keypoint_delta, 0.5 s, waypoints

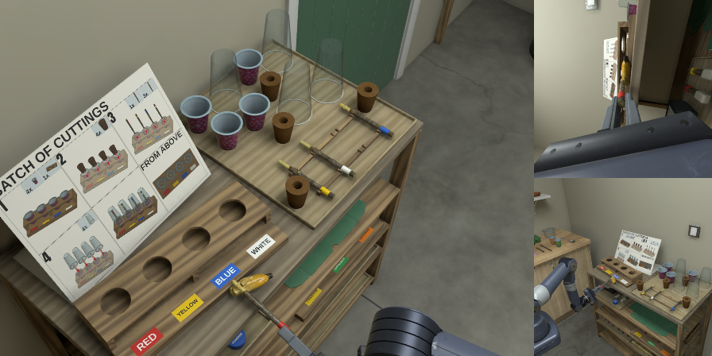R 44 1140 499, -72 -22 66, 7 92 39, 12. Base. Camera 1139, 1 79 61, 100 -1 0

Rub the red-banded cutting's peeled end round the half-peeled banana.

R499499500514515519487486480 B500500500
